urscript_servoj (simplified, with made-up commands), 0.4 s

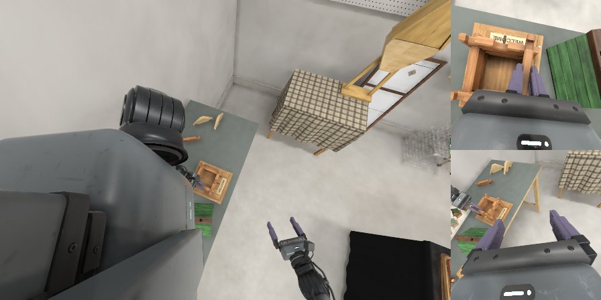R joints 37 42 -65 97 -49 9 -148, 396 -29 334, -8 81 -58, 100 6 -5, 94. L joints -38 42 -60 92 35 -4 -161, 41 199 100, 52 -29 -80, -50 -87 -1, 17. Torso joints 756. Base. Camera 166 56 1043, 4 36 -93, 99 -11 0
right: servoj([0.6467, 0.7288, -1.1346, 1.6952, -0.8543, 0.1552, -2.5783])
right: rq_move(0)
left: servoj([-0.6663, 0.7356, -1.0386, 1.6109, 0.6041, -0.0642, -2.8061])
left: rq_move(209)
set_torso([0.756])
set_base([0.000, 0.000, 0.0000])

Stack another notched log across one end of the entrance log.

left: servoj([-0.6636, 0.7321, -1.0393, 1.6028, 0.6028, -0.0586, -2.8037])
left: rq_move(160)
